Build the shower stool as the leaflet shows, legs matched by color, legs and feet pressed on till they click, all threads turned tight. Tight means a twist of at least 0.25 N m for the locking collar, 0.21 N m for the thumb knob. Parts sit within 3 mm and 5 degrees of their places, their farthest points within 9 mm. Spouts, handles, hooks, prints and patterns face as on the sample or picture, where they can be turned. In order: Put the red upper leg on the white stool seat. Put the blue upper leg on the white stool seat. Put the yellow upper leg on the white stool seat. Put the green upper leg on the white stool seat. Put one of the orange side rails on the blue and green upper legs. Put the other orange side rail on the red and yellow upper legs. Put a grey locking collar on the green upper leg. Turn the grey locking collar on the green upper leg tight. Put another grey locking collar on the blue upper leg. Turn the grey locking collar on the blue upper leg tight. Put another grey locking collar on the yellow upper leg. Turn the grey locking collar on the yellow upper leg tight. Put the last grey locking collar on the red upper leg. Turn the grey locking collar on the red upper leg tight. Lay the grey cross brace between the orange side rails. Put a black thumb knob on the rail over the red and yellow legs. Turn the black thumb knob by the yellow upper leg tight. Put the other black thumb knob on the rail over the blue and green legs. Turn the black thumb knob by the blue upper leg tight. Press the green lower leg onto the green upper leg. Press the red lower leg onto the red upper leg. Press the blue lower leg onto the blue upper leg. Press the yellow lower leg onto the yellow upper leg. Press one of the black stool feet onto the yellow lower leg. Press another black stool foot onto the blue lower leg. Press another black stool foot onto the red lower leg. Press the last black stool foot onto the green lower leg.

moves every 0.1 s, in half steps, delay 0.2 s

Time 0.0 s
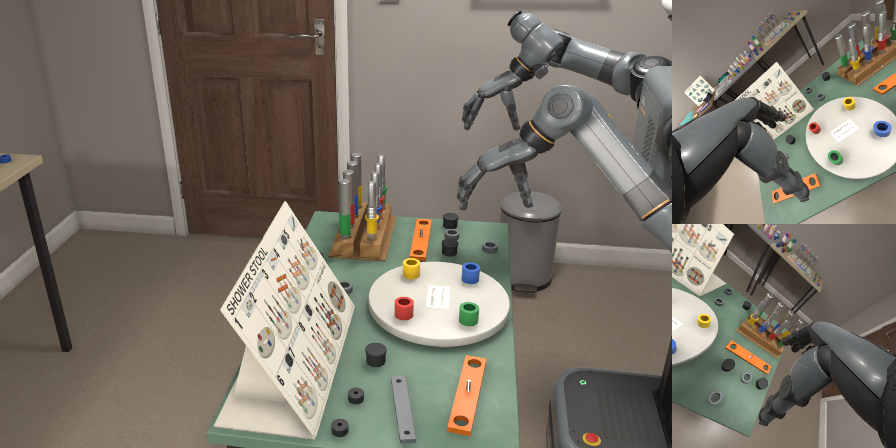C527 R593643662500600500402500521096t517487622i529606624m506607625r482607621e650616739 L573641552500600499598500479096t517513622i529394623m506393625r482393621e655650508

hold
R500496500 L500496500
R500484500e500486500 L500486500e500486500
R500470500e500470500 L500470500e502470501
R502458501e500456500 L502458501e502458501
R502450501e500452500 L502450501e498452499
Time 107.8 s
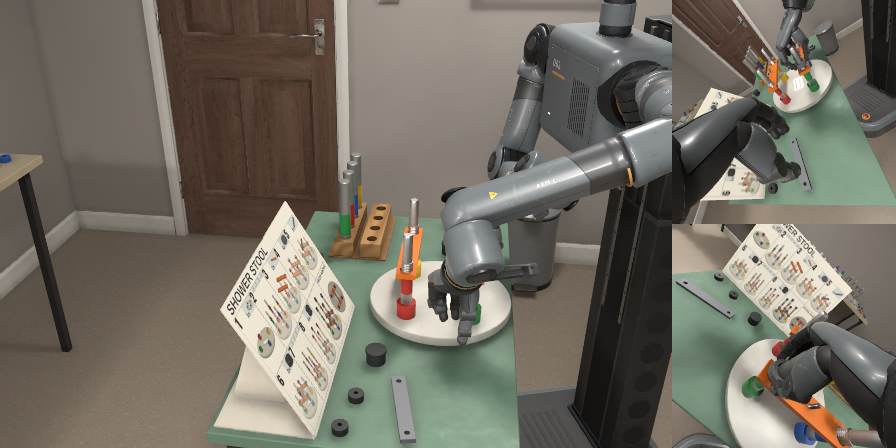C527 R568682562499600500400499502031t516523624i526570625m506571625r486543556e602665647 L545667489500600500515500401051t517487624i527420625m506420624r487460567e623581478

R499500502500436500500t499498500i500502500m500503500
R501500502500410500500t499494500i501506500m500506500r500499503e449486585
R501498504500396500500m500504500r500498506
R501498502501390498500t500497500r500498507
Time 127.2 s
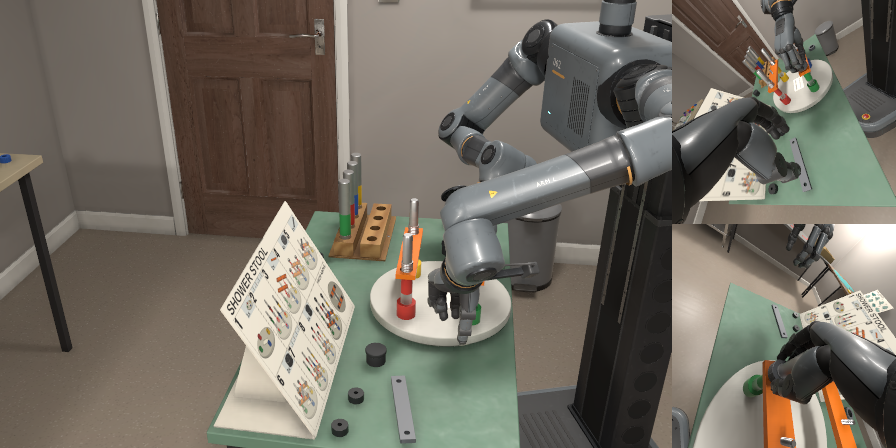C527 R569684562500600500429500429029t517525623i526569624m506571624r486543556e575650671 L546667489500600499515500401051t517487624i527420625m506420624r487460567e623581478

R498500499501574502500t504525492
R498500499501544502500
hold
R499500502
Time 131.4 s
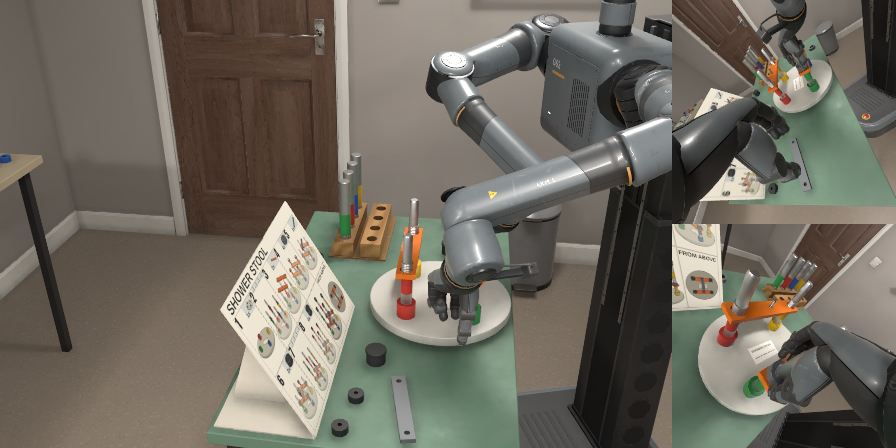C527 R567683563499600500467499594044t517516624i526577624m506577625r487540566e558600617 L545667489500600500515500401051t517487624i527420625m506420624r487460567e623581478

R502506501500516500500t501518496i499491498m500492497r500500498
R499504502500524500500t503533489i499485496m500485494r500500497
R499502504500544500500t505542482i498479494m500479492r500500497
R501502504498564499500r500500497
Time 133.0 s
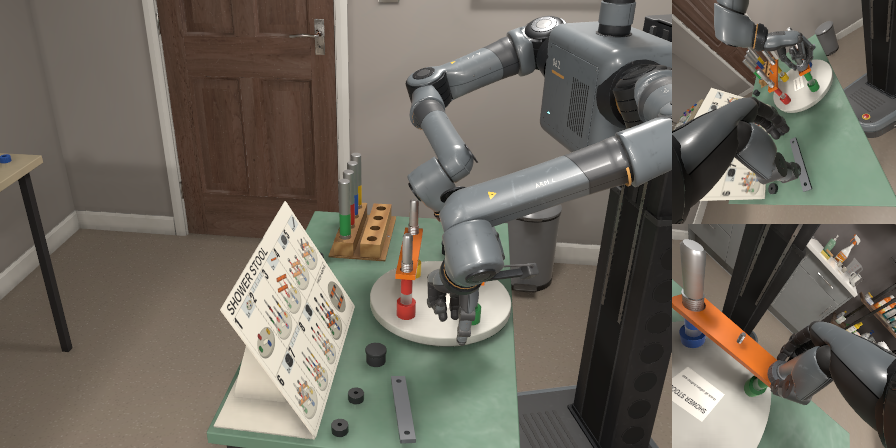C527 R568684564498600501599502485030t516523623i526569624m506570624r487542557e551616649 L545667489500600500515500401051t517487624i527420625m506420624r487460567e623581478

R504502499498604501500t504525492m500489496
R504502499496602501500t504527492i499489497m500488496
R505502497496602501500t504528491m500487496
R505502497498602501500t504529491i499488497
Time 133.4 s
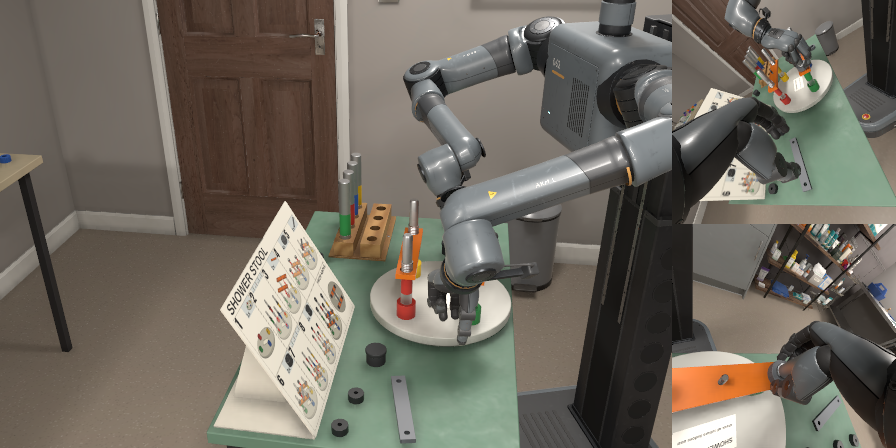C527 R569684563498600502560502420030t516524623i526569624m506570624r486543556e552617667 L545667489500600500515500401051t517487624i527420625m506420624r487460567e623581478

R503502497498602501500
R503502497498598501500
R501502498498576501500
R501502498499550502500t505527491
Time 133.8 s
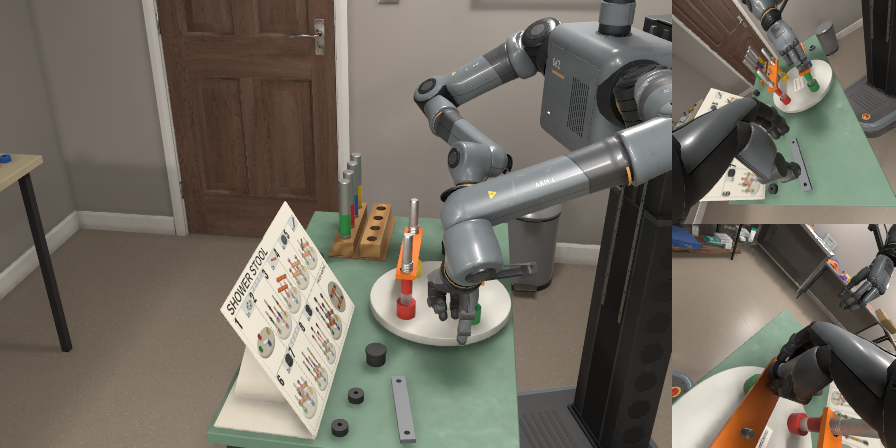C527 R569684563499600501489501401029t516524623i526569624m506570624r486543556e562633676 L545667489500600500515500401051t517487624i527420625m506420624r487460567e623581478

R501502498499538502500
R501500498499534502500
R501500498499534502500
R501502498499534502500t505526492i499489497
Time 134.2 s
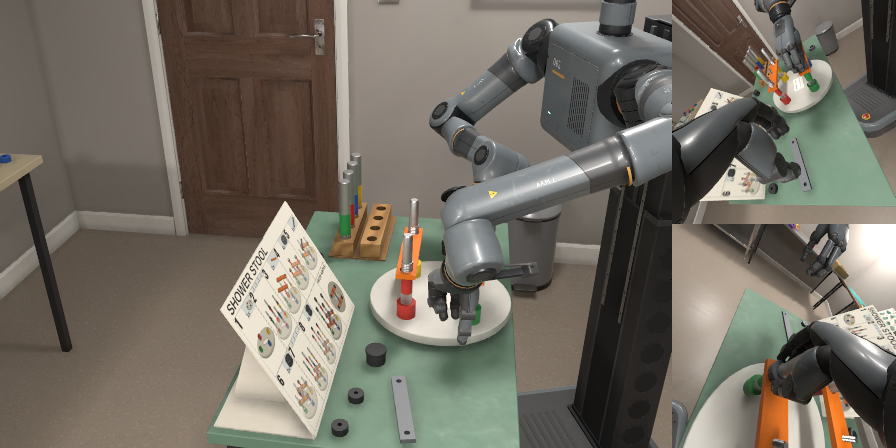C527 R569684562499600500447500415029t516524623i526569624m506571624r486543556e571645673 L545667489500600500515500401051t517487624i527420625m506420624r487460567e623581478

R501502498500534500500
R498502499500534500500
R498502499500536500500
R498500499502536501500
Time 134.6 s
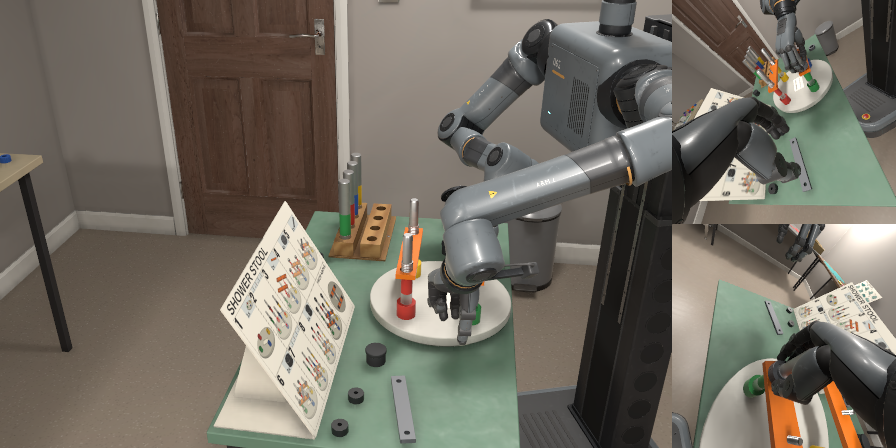C527 R569684562499600500427499431029t515524623i526569624m506571625r486543556e575650669 L545667489500600499515500401051t517487624i527420625m506420624r487460567e623581478

R498502501502536501500t509525492
R497502503499534502500
R497502503499528502500t511525493i499492498
R496500505500520500500
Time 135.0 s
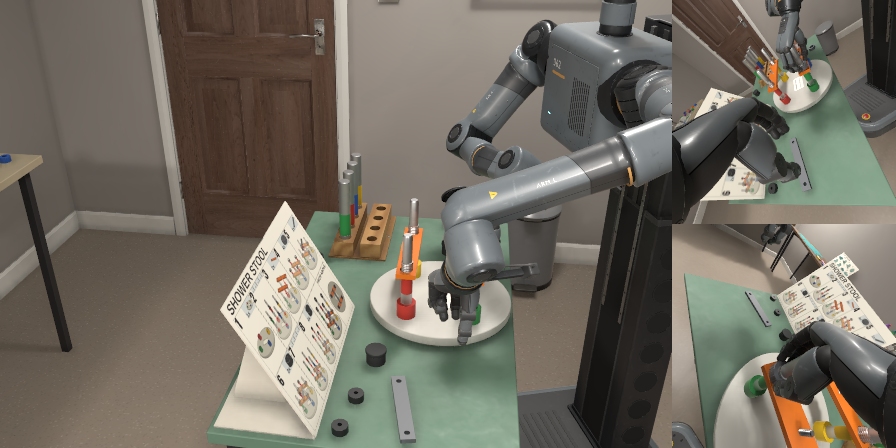C527 R569684561499600500413500451029t513525623i525567624m506572625r486543556e580654662 L546667489500600500515500401051t517487624i527420625m506420624r487460567e623581478

R499500504500496500500
hold
R499500504t512525493m500485495
hold
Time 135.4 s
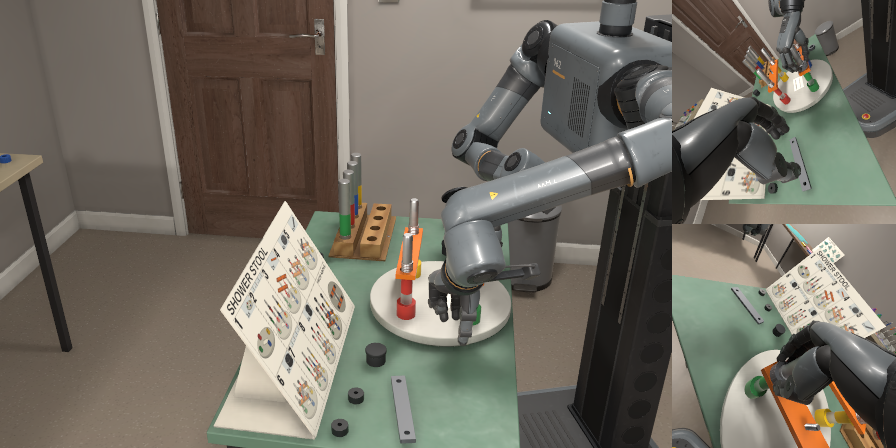C527 R569684561499600500409499459028t513525623i525567624m506572625r486543556e582656660 L546667489500600500515500401051t517487624i527420625m506420624r487460567e623581478

hold
Rt507517496i499494499m500489497 Lt500502500i500498500m500498500
R499498504t502505499i500498499m500497499
R499498502t499499500i500501500m500501500 Li500498500m500498500
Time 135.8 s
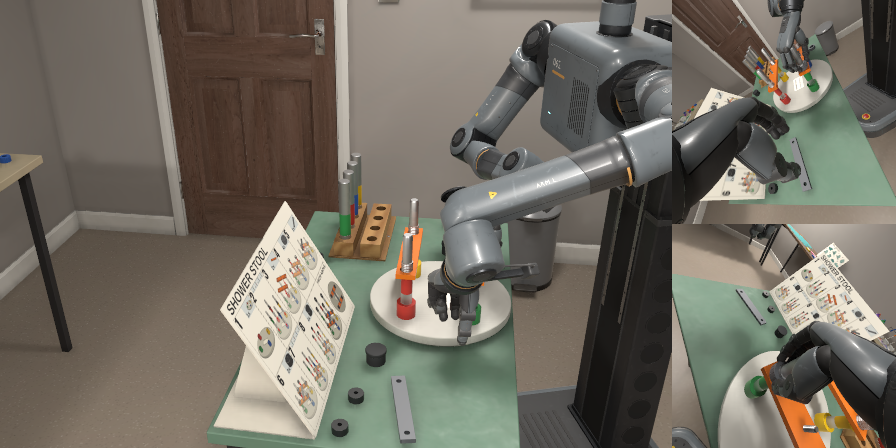C527 R569684561499600500410499457029t515525623i525567624m506572625r486543556e582656661 L545667489500600500515500401051t517487624i527420625m506419624r487460567e623581478

R499496502t499499500i500501500m500501500
Rt500498500i500502500m500501500 L502498501
R499492502t500498500i500502500m500502500
R499476502t501493500i501506500m500506500r500499502
R500456500t501491500i501511500m500507500r500499505 L499498504
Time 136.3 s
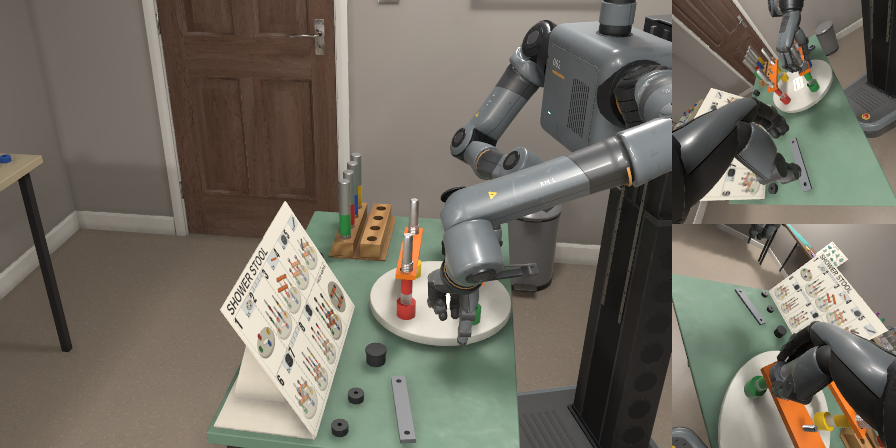C527 R569684561499600500409499458033t514522623i526570624m506575625r486543556e582656660 L545667489500600500515500401054t517489624i527418625m506418624r487460567e623580478

R501430498t502494500i501508500m500504499r500500506e485490481 L499486518
R499412502m500500499r500499505e481486473 L497474539
R493412515m500499500r500499505e482488482 L494474567500504500500
R484426533e485490502 L493480592500508500500
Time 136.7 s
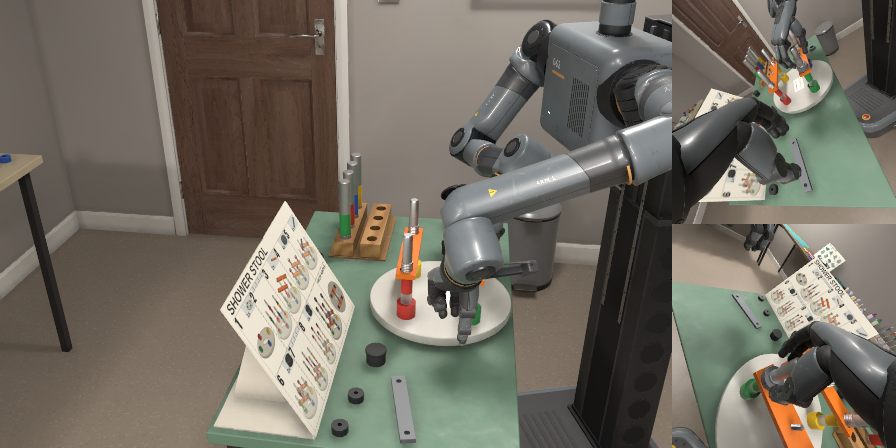C527 R569675561499600500409499458049t516515623i527579624m506581625r487542561e580655658 L545666491500600500515500401054t517489624i527418625m506418624r487460567e623580478

R467456559500498500500r500499503 L493486606500512500500
R452488584500496500500 L491492612500516500500
R446502594500492500500 L490498614500522500500
R447504597500490500500 L491500612502524501500
